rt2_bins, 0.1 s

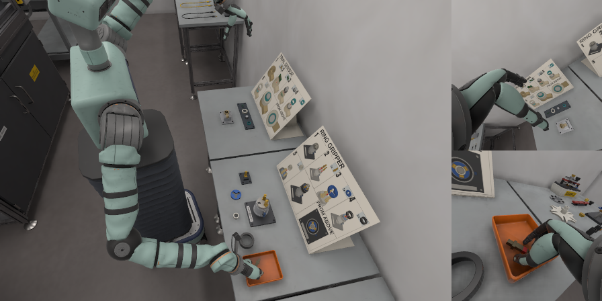R 287 -606 17, 38 20 -90, 47 -88 0, 16, tips 13 18 105, 13 58 106, 5 37 62. L 475 39 545, 0 0 -100, -100 0 0, 81, tips 13 10 103, 18 -89 104, 3 -90 105. Base. Camera 88 -750 960, 26 57 -78, 92 -39 2

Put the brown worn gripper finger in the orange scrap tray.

0 129 128 136 128 128 128 226 128 124 130 127 135 129 128 128 130 128 128 128 128 128 128 0 128 128 128 128 128 128 128 128 128 128 128 128
